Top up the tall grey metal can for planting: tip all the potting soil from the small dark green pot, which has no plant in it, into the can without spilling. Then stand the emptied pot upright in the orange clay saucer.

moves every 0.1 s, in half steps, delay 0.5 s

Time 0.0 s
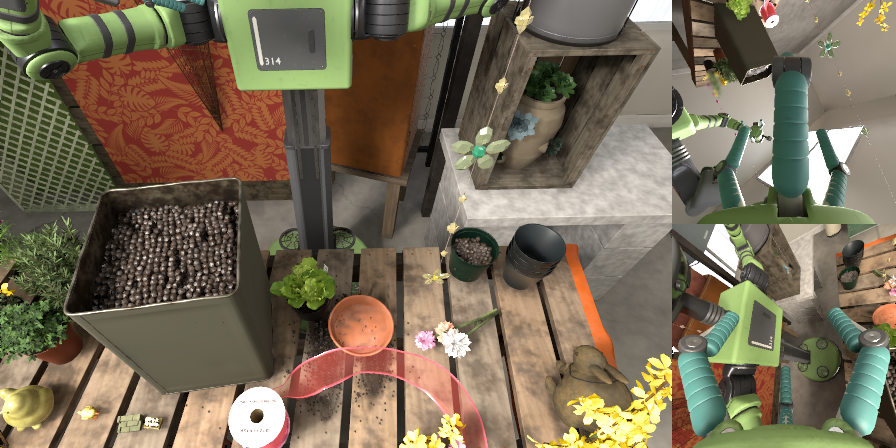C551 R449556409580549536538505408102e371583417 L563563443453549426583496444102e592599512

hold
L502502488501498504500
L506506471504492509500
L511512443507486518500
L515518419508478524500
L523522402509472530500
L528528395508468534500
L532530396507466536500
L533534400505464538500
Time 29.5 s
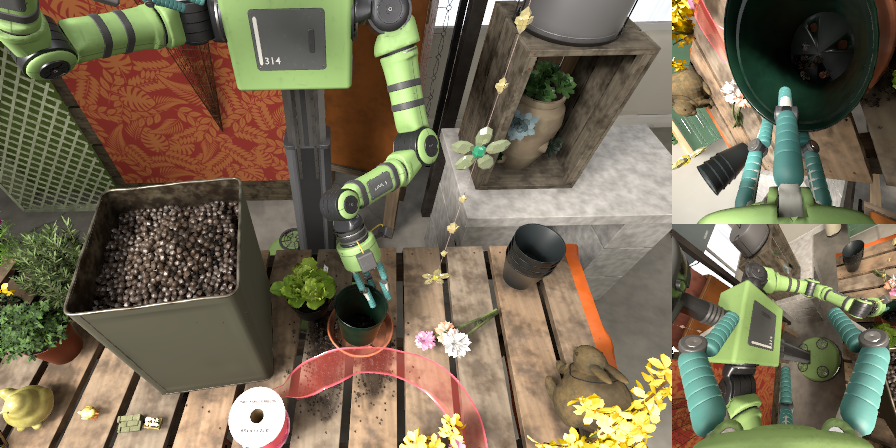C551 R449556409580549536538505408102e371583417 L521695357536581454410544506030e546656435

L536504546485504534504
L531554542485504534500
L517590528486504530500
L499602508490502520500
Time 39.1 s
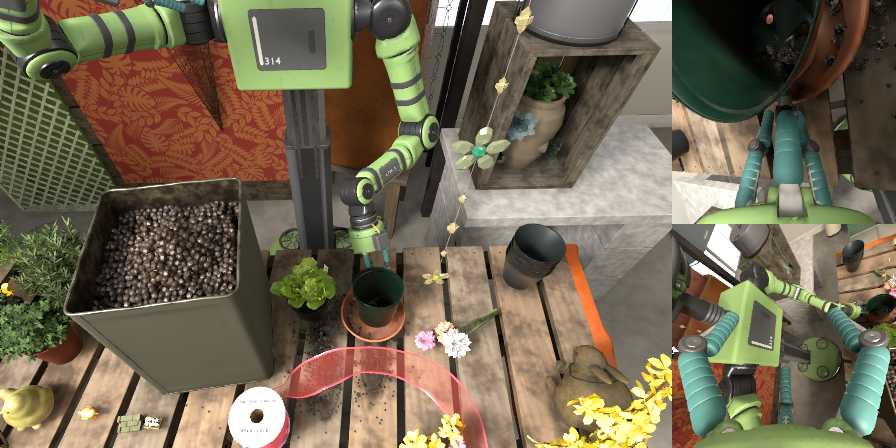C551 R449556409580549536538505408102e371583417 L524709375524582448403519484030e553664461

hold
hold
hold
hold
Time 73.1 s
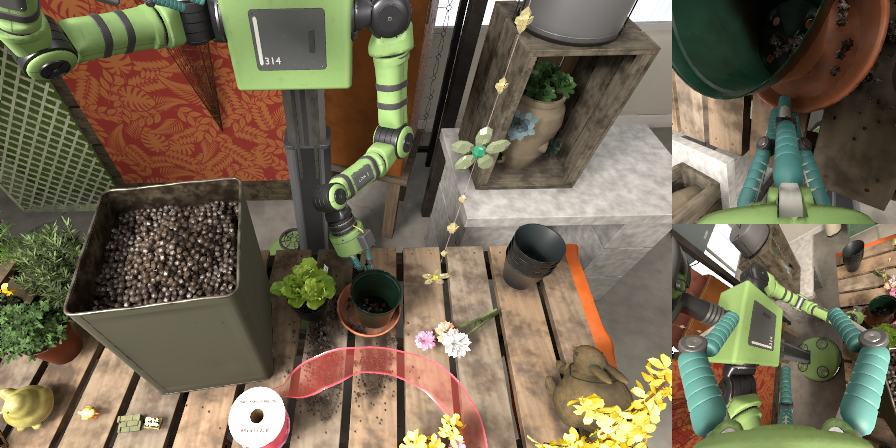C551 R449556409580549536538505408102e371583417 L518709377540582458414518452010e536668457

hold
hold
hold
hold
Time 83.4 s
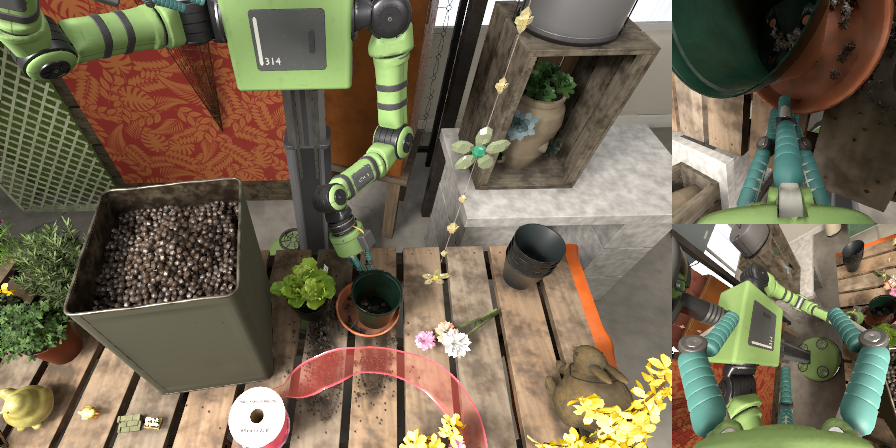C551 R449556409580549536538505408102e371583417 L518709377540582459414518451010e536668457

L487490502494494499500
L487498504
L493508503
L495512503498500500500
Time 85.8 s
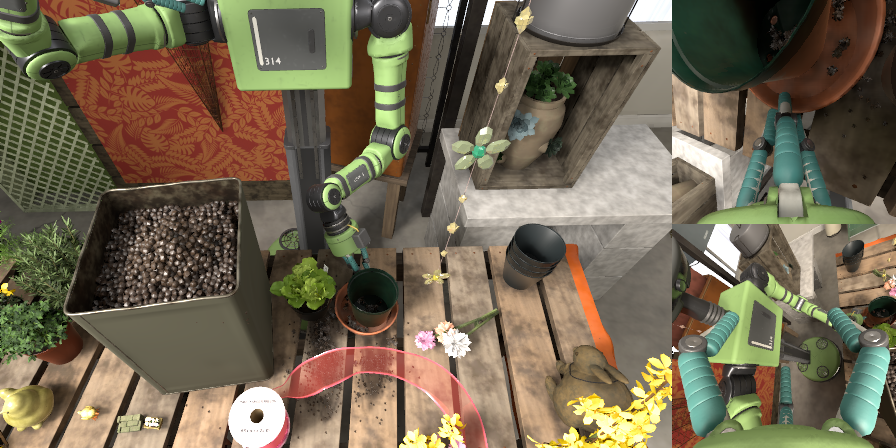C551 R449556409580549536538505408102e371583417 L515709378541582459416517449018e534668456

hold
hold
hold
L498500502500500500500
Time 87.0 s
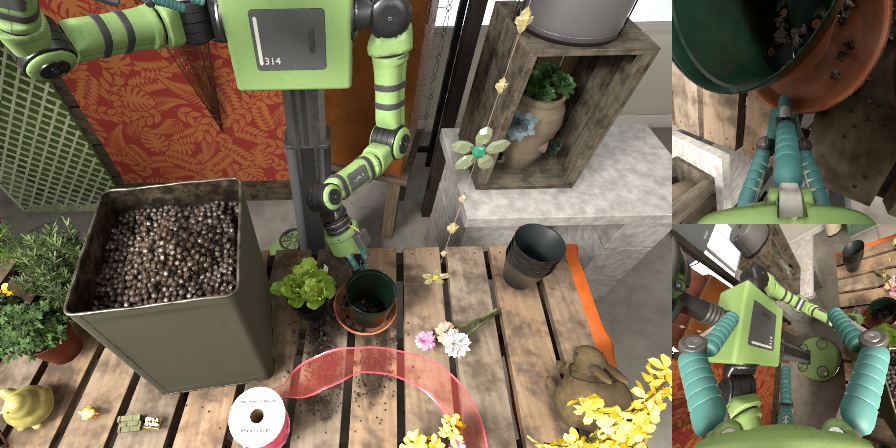C551 R449556409580549536538505408102e371583417 L515709378541582460416517448010e534668456

hold
hold
hold
hold
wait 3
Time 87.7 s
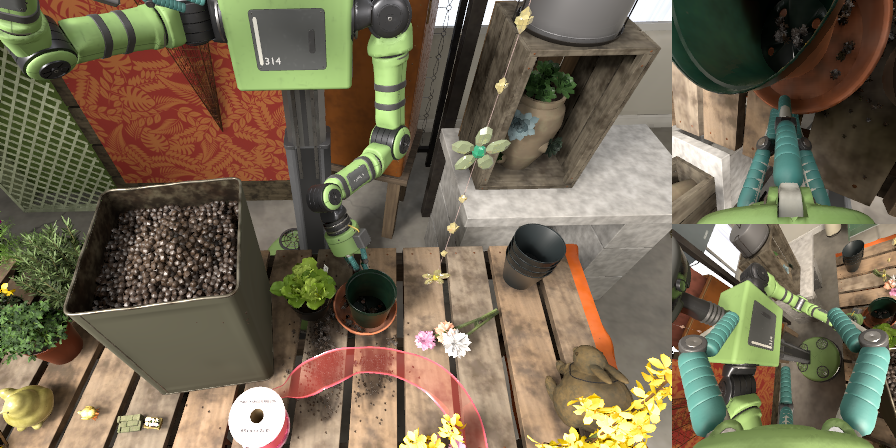C551 R449556409580549536538505408102e371583417 L515709378541582460416517448010e534668456

hold
hold
hold
hold
hold
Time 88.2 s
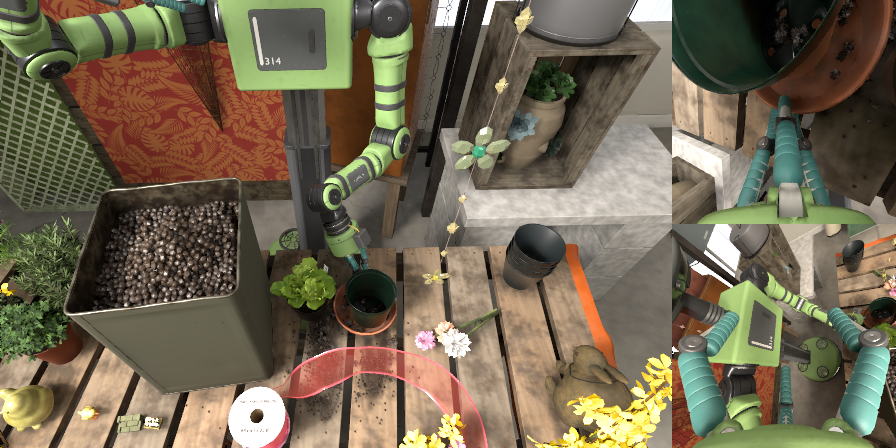C551 R449556409580549536538505408102e371583417 L515709378541582460416517448010e534668456

L498494500496502499500
L498488500492502500500
L500478498490500500500
L501470496486500499500
L503466496484498499500
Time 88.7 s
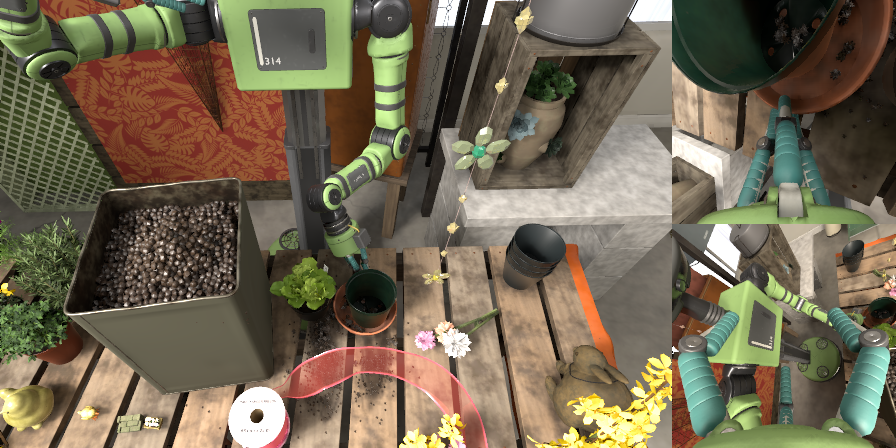C551 R449556409580549536538505408102e371583417 L515709378541582460416517448010e534668456

L500466498484500499500
L500470500
L498470502490500500500
hold
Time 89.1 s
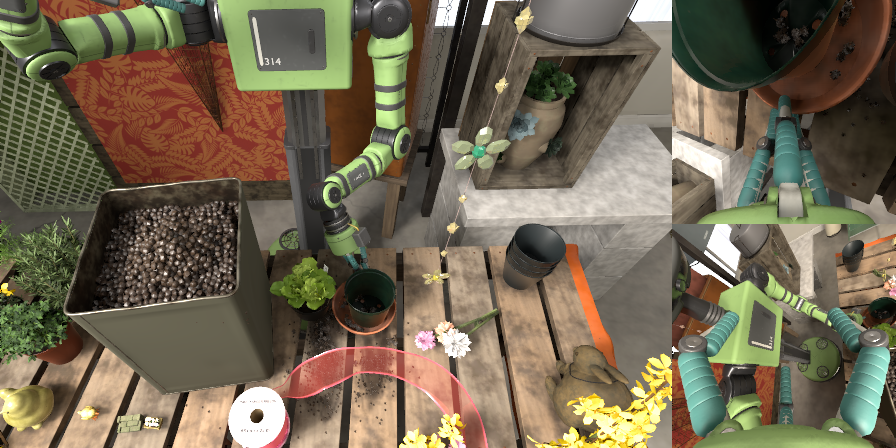C551 R449556408580548536538505408102e371583417 L515709378541581459416516449010e534668457

hold
hold
hold
L500496500494500499500
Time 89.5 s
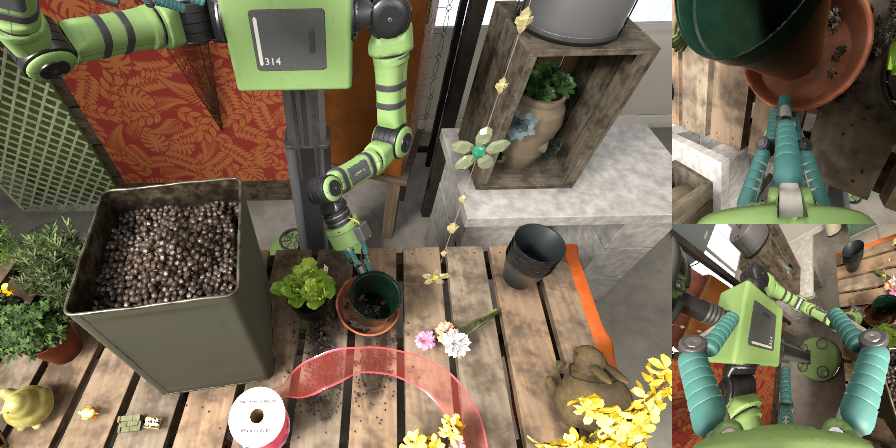C551 R449556408580548536538505408102e371583417 L516704377541579454416513448012e535668458

hold
hold
L498494502494500499500
hold
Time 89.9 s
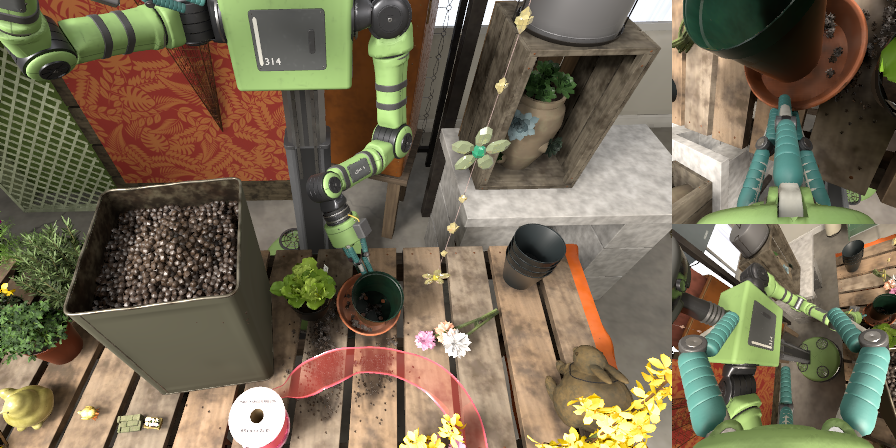C551 R449556408580548536538505408102e371583417 L515702377541578453416513447012e535668458

hold
hold
hold
hold
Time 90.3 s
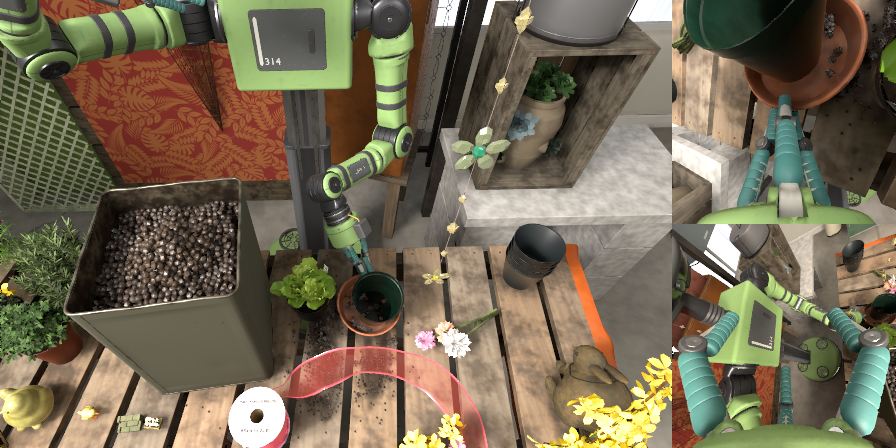C551 R449556408580549536538505408102e371583417 L515702377541578453416512447012e535668458

hold
hold
L500496502
hold
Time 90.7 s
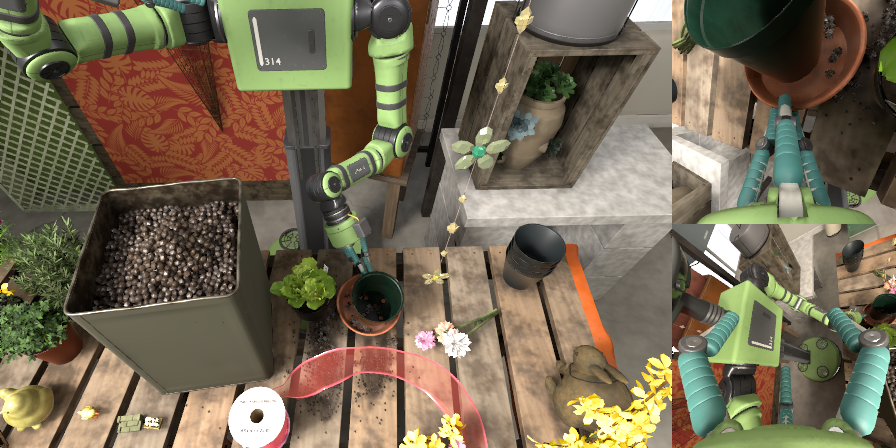C551 R449556408580548536538505408102e371583417 L515702377541578452416512447012e535668459

hold
hold
hold
hold
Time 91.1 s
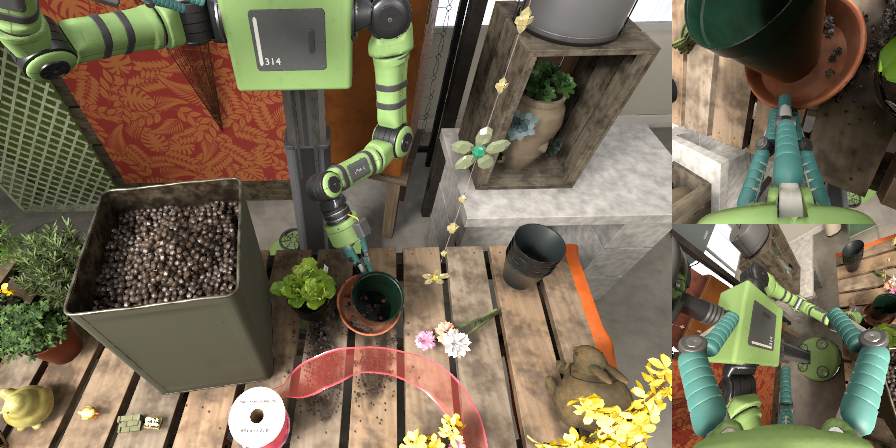C551 R449556408580548536538505408102e371583417 L515702377541578452416512447012e535668459

hold
hold
hold
hold
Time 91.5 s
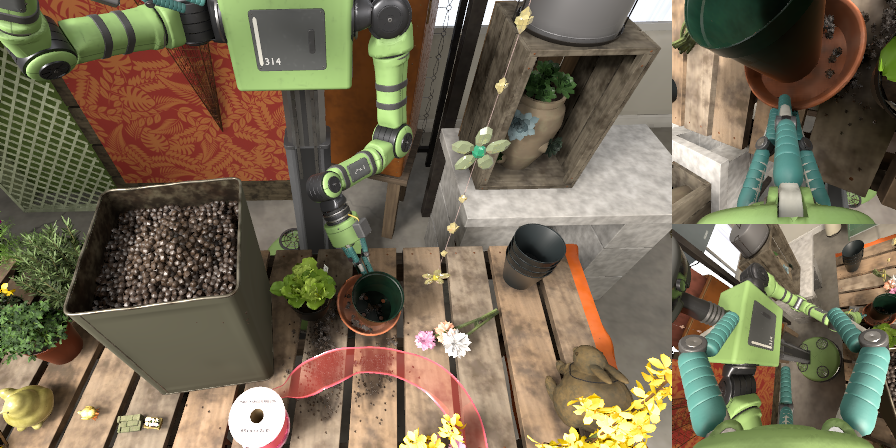C551 R449556408580549536538505408102e371583417 L515702377541578452416512447012e535668459

hold
hold
hold
hold
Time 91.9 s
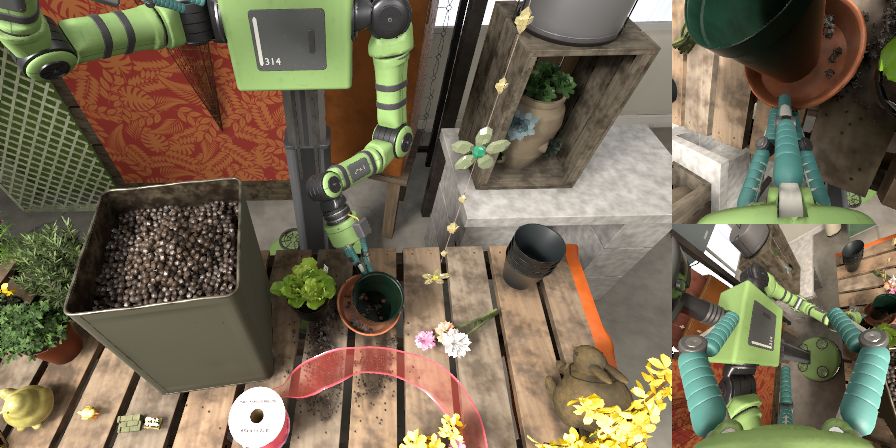C551 R449556408580548536538505408102e371583417 L515702377541578452416512447012e535668459

hold
hold
hold
hold
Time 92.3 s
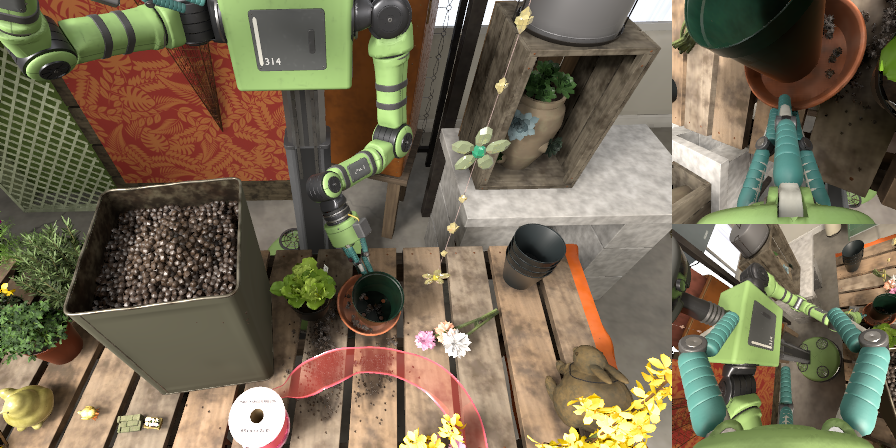C551 R449556408580549536538505408102e371583417 L515702377541578452416512447012e535668459

hold
hold
hold
hold
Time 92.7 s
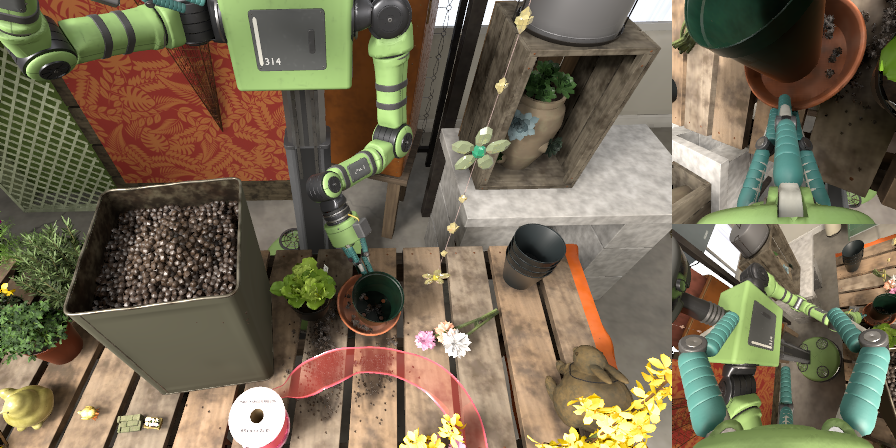C551 R449556408580549536538505408102e371583417 L515702377541578452416512447012e535668459

hold
hold
hold
L499496494
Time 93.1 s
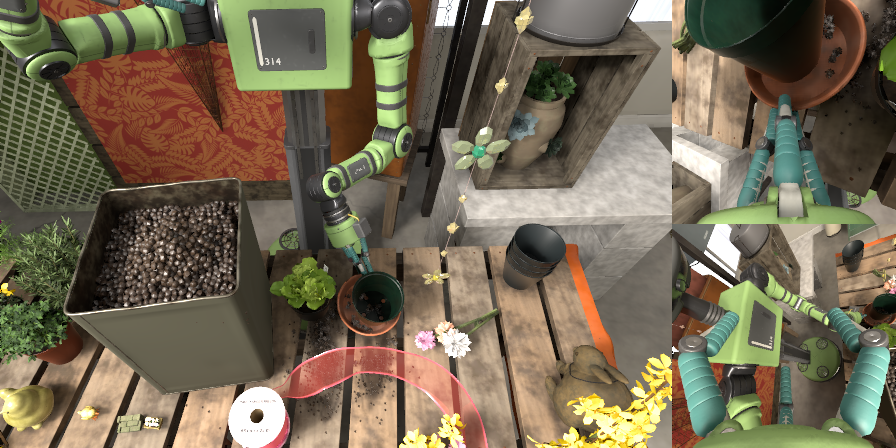C551 R449556408580548536538505408102e371583417 L515702377541578452416512447012e535668459

L499498486
L497500475
L494504468498500500500
L493508464500500500500
L493512464504500499500
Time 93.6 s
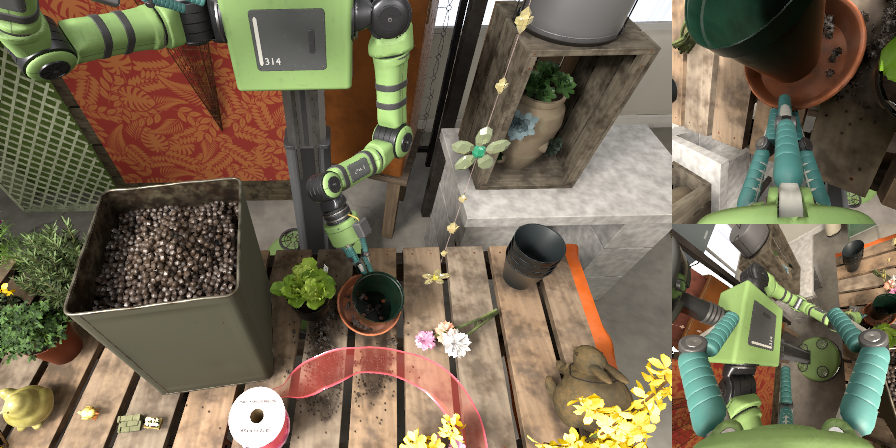C551 R449556408580549536538505408102e371583417 L515702377541578452416512447012e535668459

L495516471506500499500
L496520477508502500500
L498524487508502501500
L497522493508502501500
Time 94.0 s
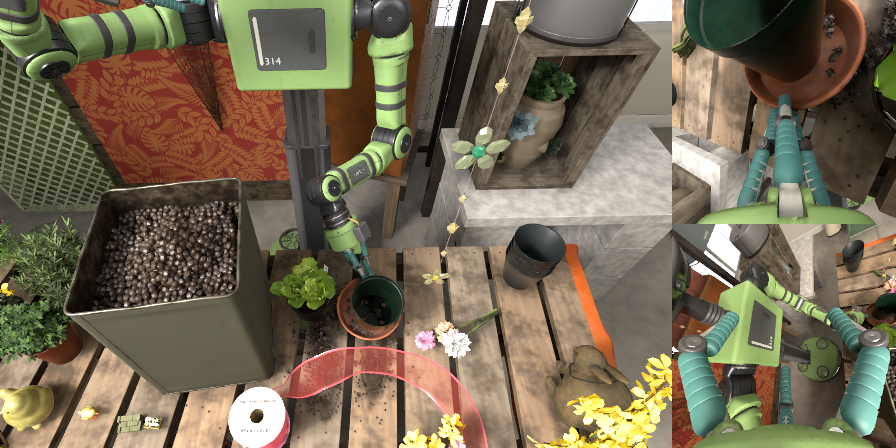C551 R449556409580549536538505408102e371583417 L515703374541578452416512447012e534668456

L498516500
L498510502
L498506502
L500506502504500499510
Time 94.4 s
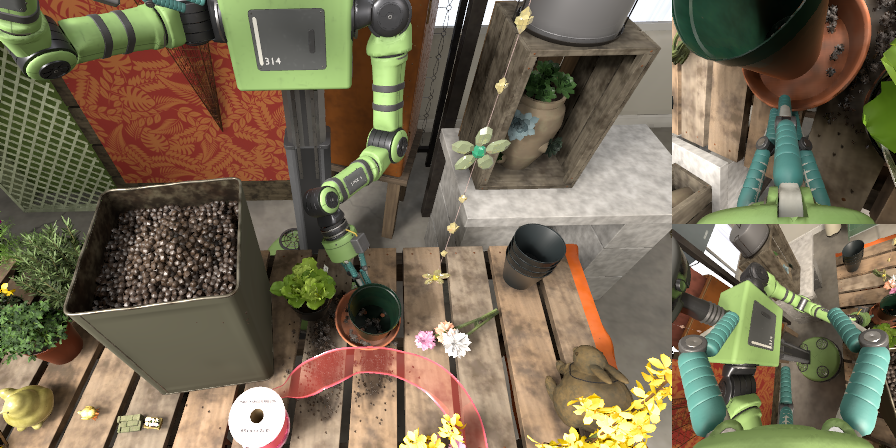C551 R449556409580549536538505408102e371583417 L514705369542579456416515447011e531666451

L500506502504500499508
L498504502
hold
L500500500
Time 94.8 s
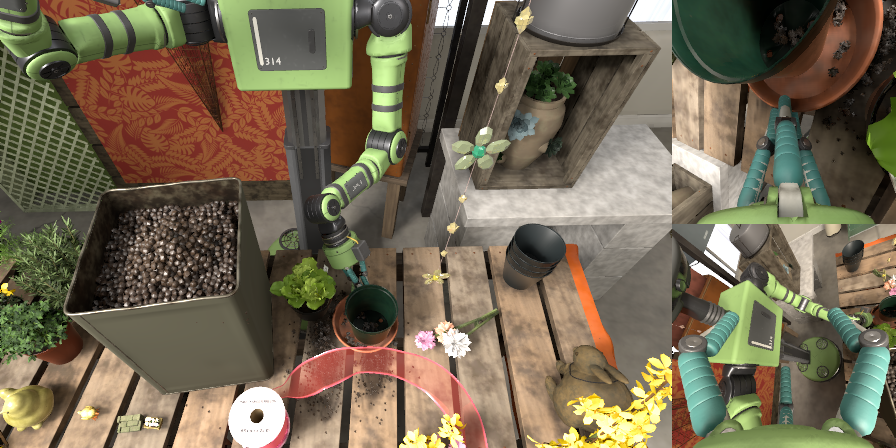C551 R449556409580549536538505408102e371583417 L514708368541581458416515448010e530666450

hold
hold
hold
hold
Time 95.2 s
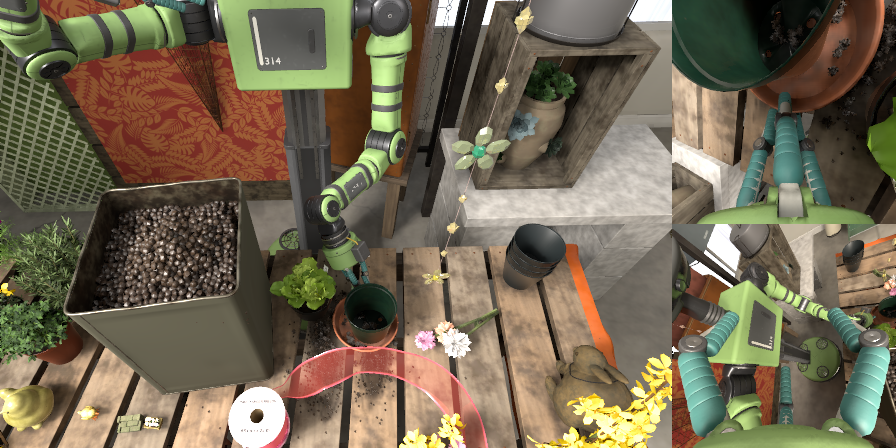C551 R449556409580549536538505408102e371583417 L514709368541582459416516448018e530666450

hold
hold
hold
hold
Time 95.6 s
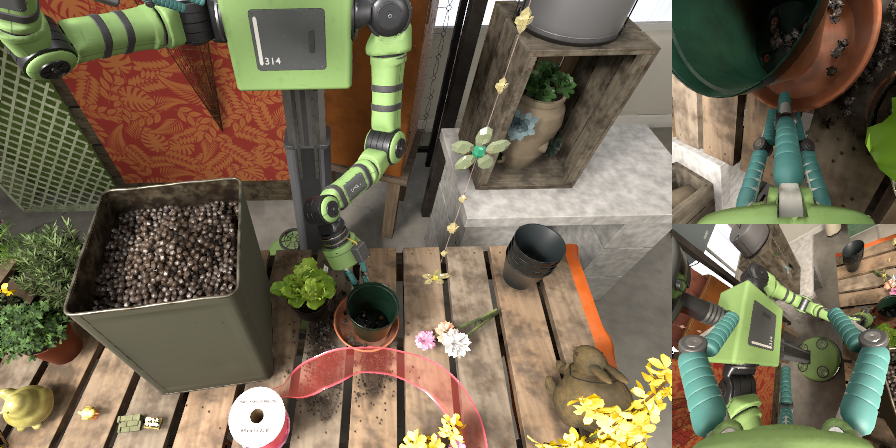C551 R449556409580549536538505408102e371583417 L514709368541582459416516448018e530666449

hold
L500500500500500500482
hold
hold
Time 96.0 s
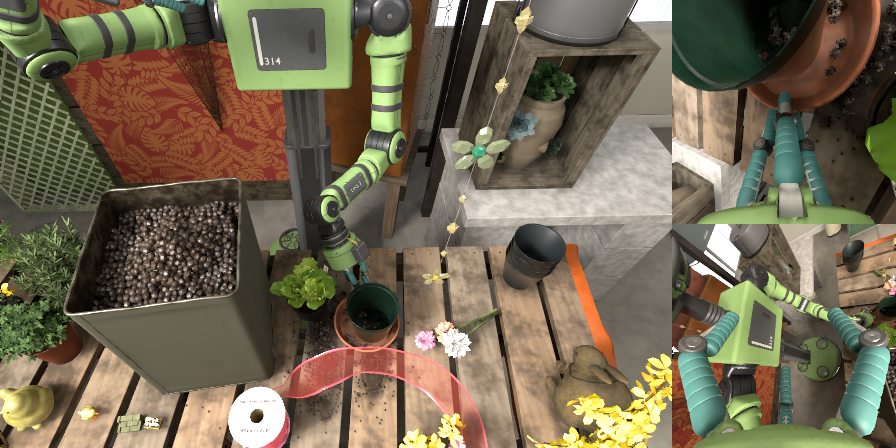C551 R449556409580548536538505408102e371583417 L514709368541582459416516448018e530666449

hold
hold
hold
hold
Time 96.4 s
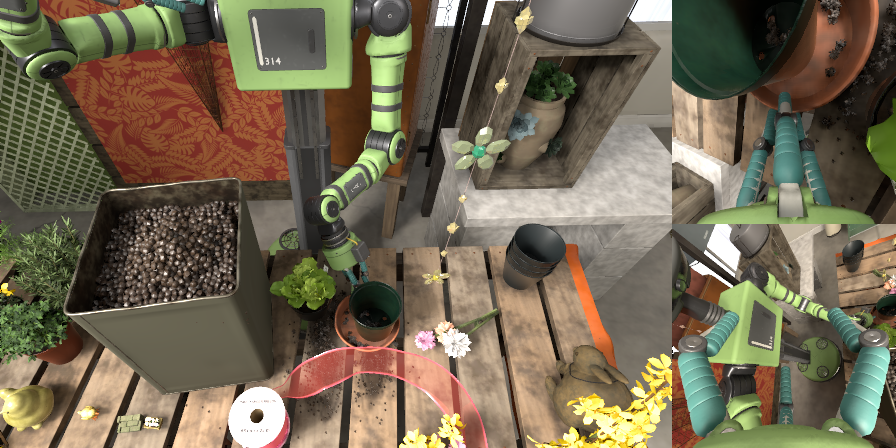C551 R449556409580549536538505408102e371583417 L514709368541582459416516448018e530666449

hold
hold
hold
hold
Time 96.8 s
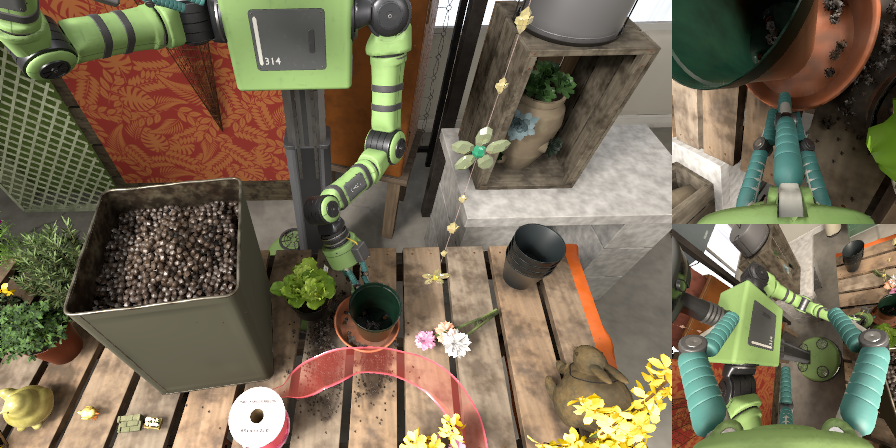C551 R449556409580549536538505408102e371583417 L514709368541582459416516448017e530666449

hold
hold
hold
hold
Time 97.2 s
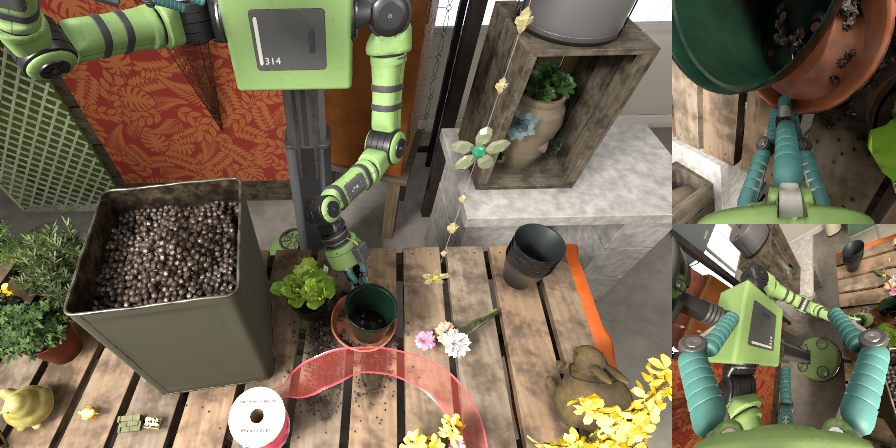C551 R449556409580549536538505408102e371583417 L514709368541582460416516448011e530666449

hold
hold
hold
hold
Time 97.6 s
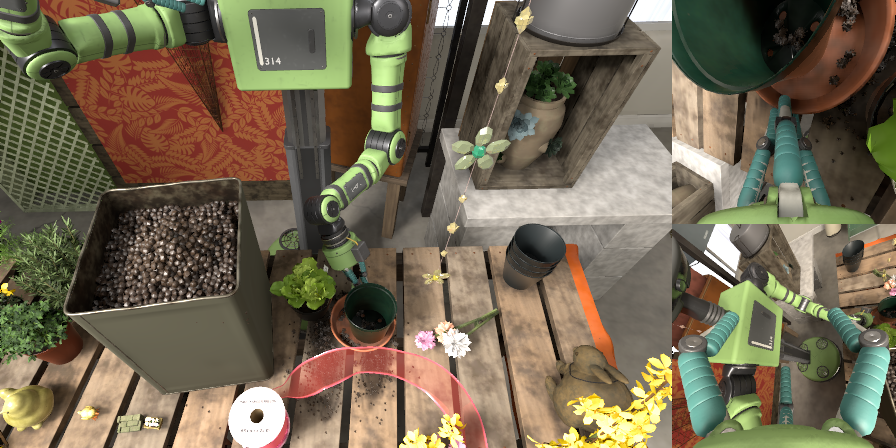C551 R449556409580549536538505408102e371583417 L514709368541582460416516448010e530666449

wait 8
L500502500500500500510
L500502500500498500500
L500500500
hold
hold
hold
hold
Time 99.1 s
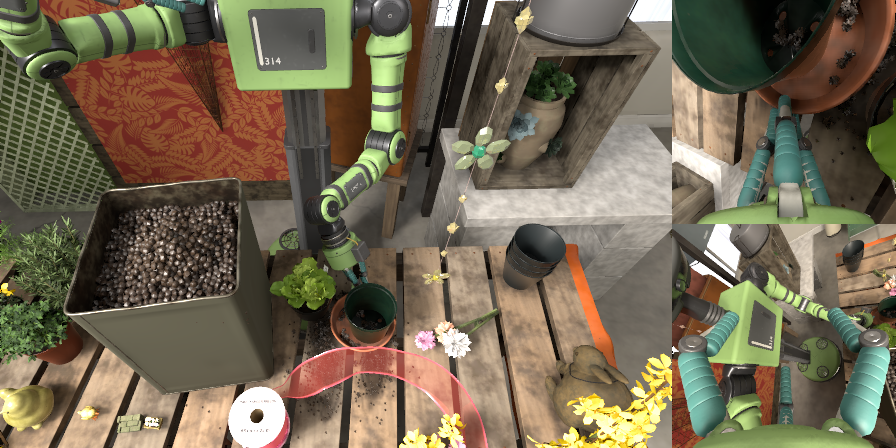C551 R449556409580549536538505408102e371583417 L514709368541582460416516448015e530666449

hold
hold
hold
hold
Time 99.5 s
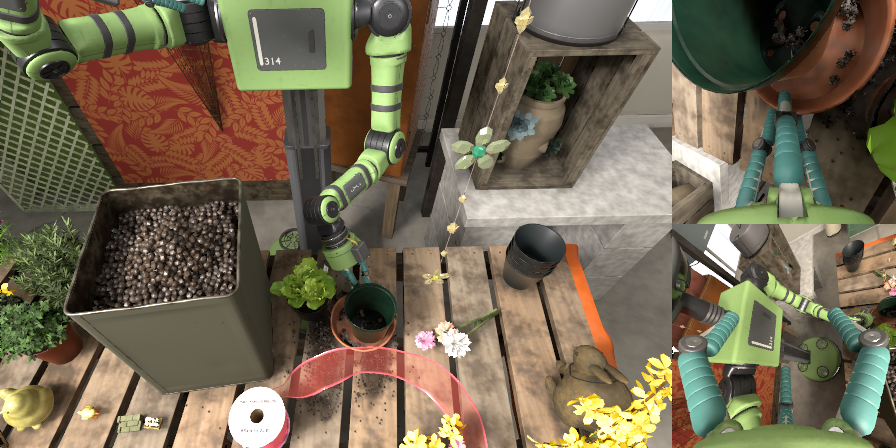C551 R449556409580548536538505408102e371583417 L514709368541582460417516447020e530666449

hold
hold
hold
hold
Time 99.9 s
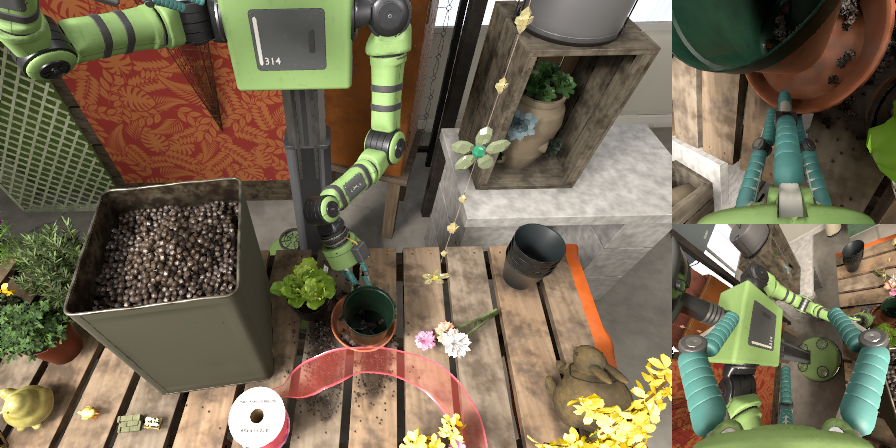C551 R449556409580549536538505408102e371583417 L514709368541582460417516447020e530666449

hold
hold
hold
hold
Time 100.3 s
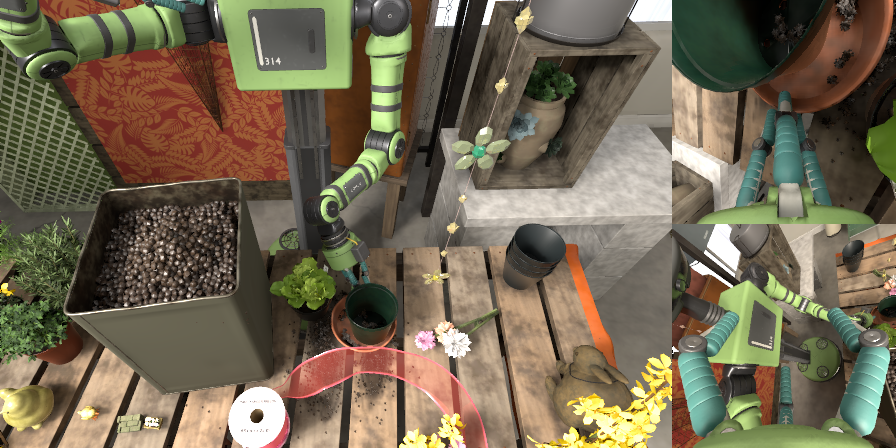C551 R449556409580549536538505408102e371583417 L514709368541582460417516447020e530666449

hold
L500500500500500500480
hold
hold
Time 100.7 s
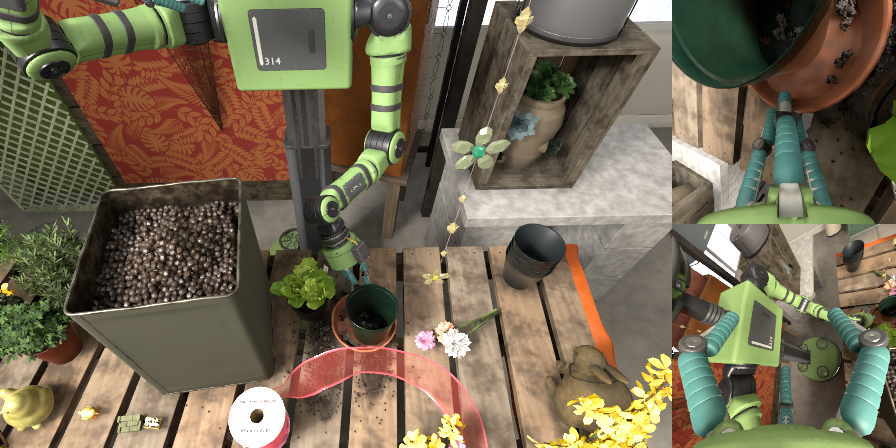C551 R449556409580549536538505408102e371583417 L514709368541582460417516447020e530666449

hold
hold
hold
hold
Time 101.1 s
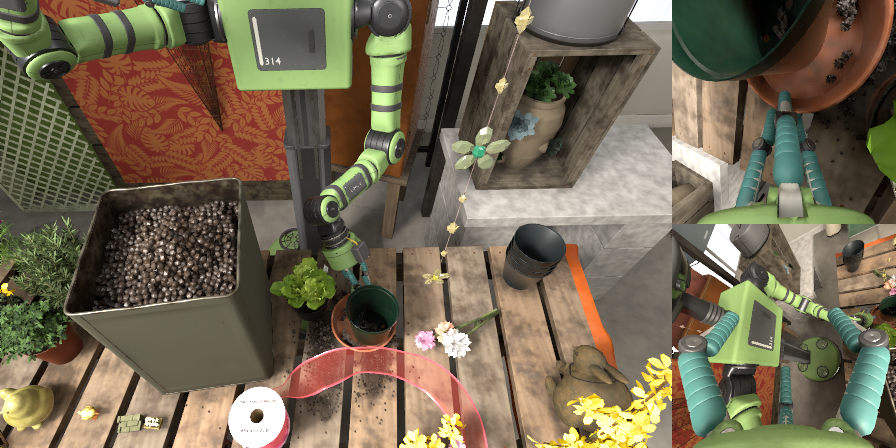C551 R449556409580549536538505408102e371583417 L514709368541582460417516447019e530666449

hold
hold
hold
hold
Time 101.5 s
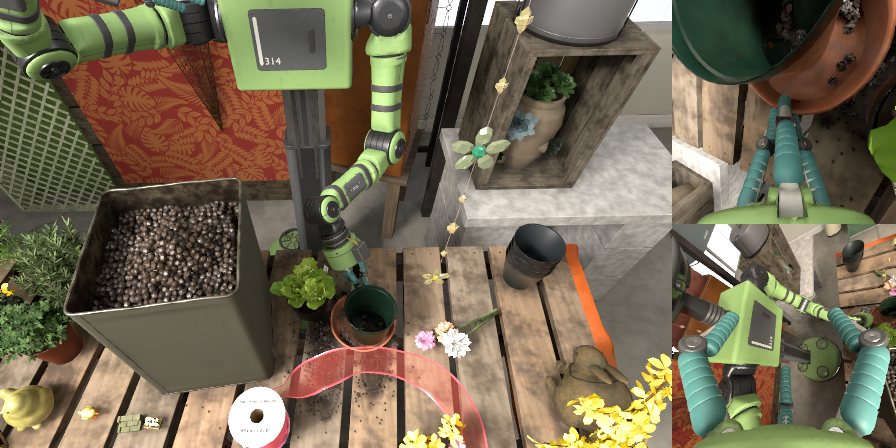C551 R449556409580549536538505408102e371583417 L514709368541582460417516447011e530666449

hold
hold
L500500500500500500500
hold
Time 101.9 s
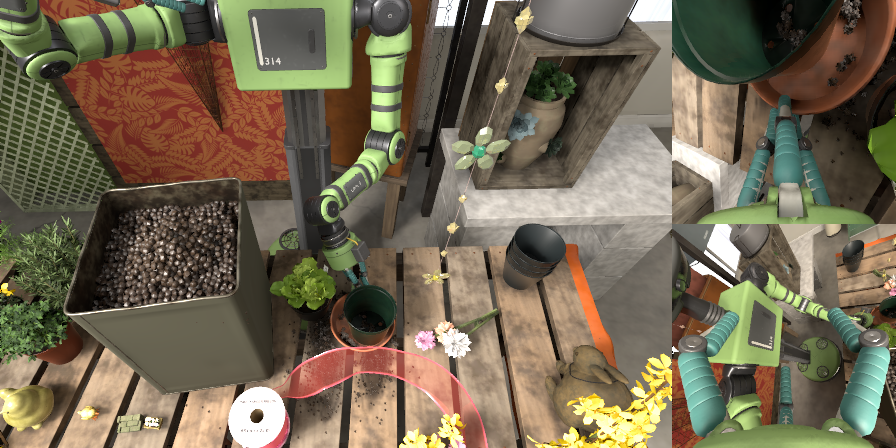C551 R449556409580549536538505408102e371583417 L514709368541582460417516447011e530666449

hold
hold
hold
hold
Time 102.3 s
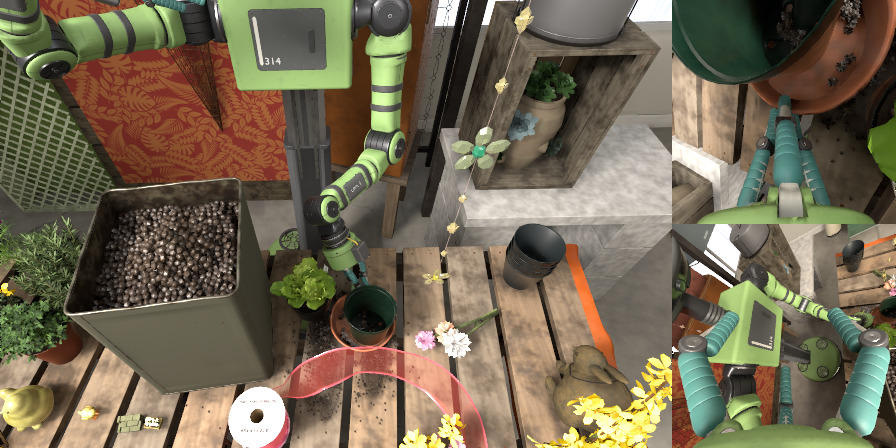C551 R449556409580549536538505408102e371583417 L514709368541582460417516447011e530666449

hold
hold
hold
hold
hold
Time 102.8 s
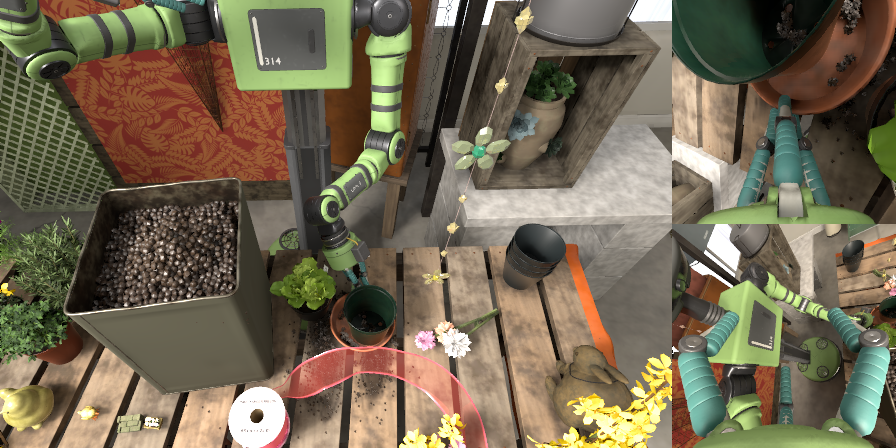C551 R449556409580549536538505408102e371583417 L514709368541582460417516447011e530666449

hold
hold
hold
hold
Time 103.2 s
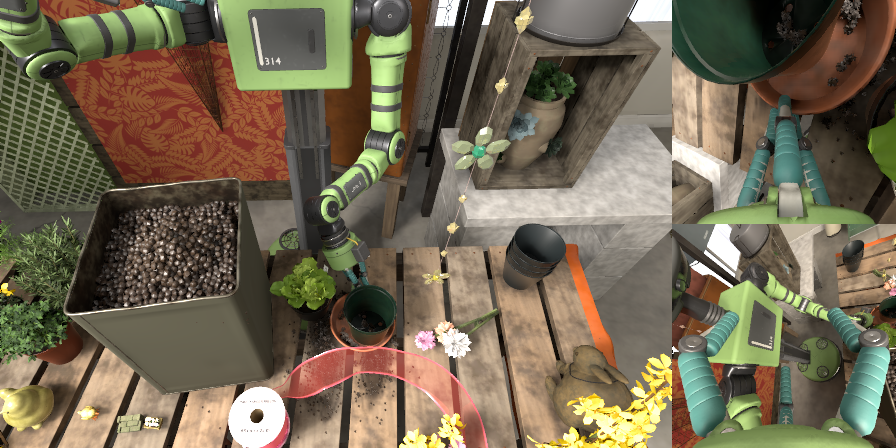C551 R449556409580549536538505408102e371583417 L514709368541582460417516447011e530666449

hold
L500500500500500500505
hold
L500500500500500500509
hold
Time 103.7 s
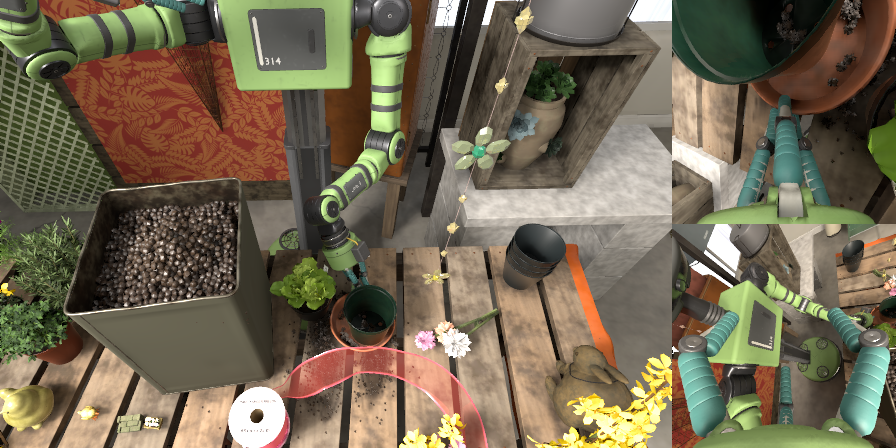C551 R449556409580549536538505408102e371583417 L514709368541582460417516447011e530666449

hold
hold
L500500500500500500510
hold
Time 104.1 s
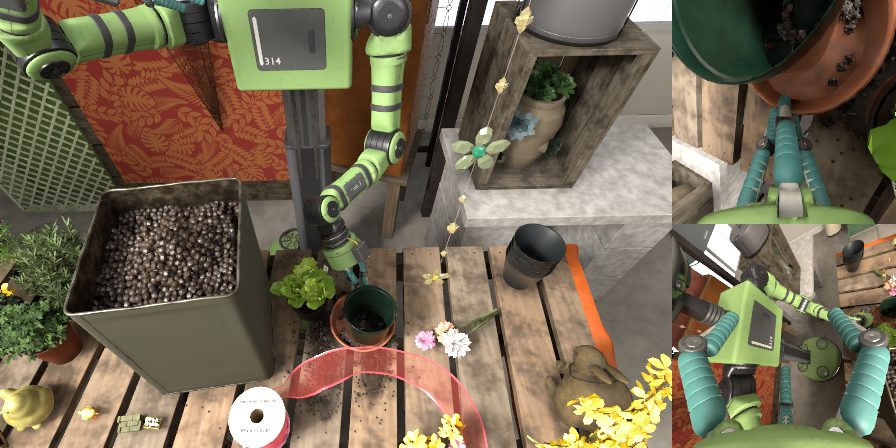C551 R449556409580549536538505408102e371583417 L514709368541582460417516447011e530666449

hold
hold
hold
L500500500500500500492
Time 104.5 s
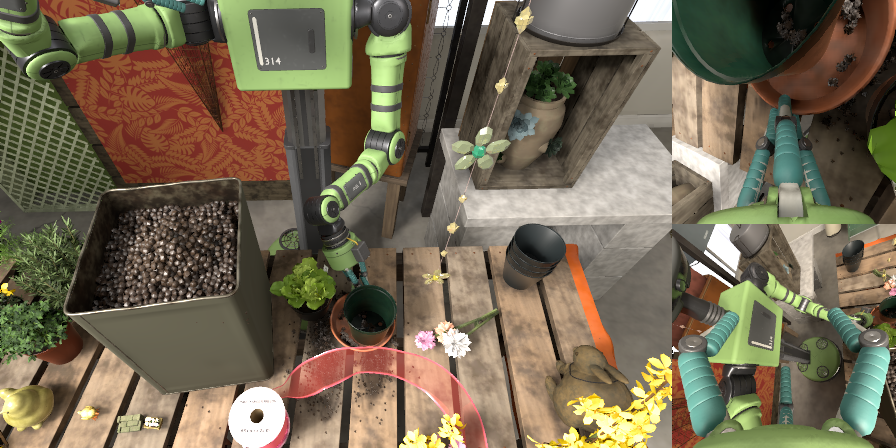C551 R449556409580549536538505408102e371583417 L514709368541582460417516447015e530666449

hold
hold
hold
hold
hold
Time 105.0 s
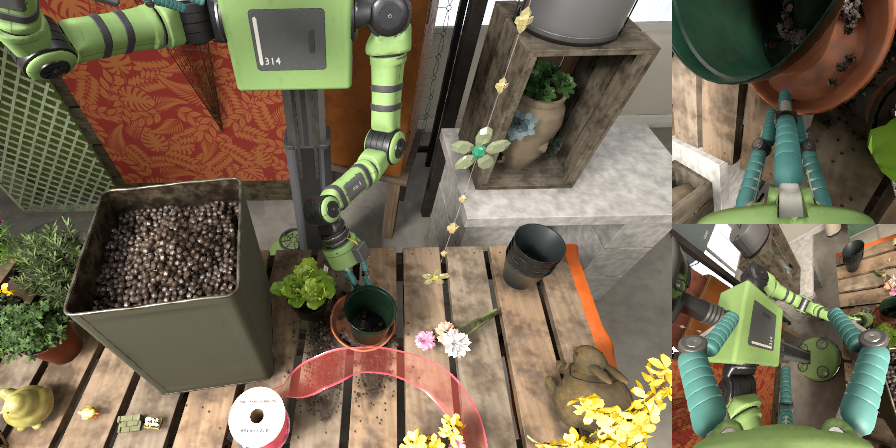C551 R449556409580549536538505408102e371583417 L514709368541582460417516447022e530666449

hold
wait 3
L500500500500500500504
hold
L500500500500500500508
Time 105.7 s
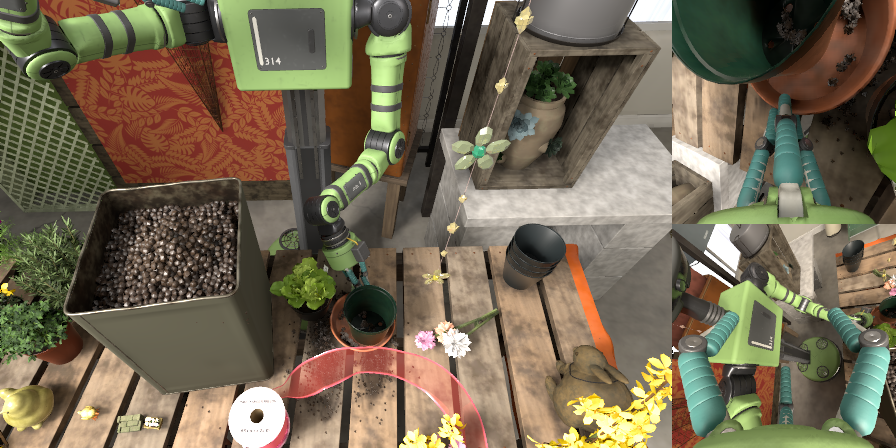C551 R449556409580549536538505408102e371583417 L514709368541582460417516447014e530666449

hold
L500500500500500500504
L498500500500504498500
L498500502503512496500
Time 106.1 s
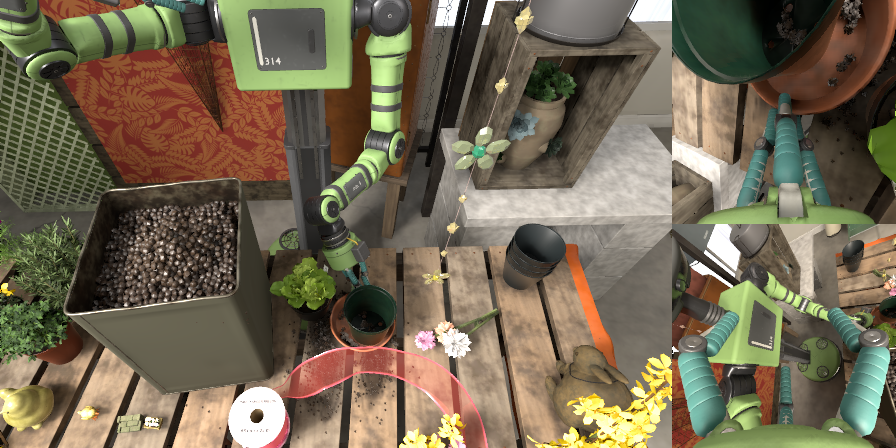C551 R449556409580549536538505408102e371583417 L514709368541582460417516447018e530666449

L504500503503522496500
L514500501503532496500e549500511
L523500498502538498500
L529502495500542500500
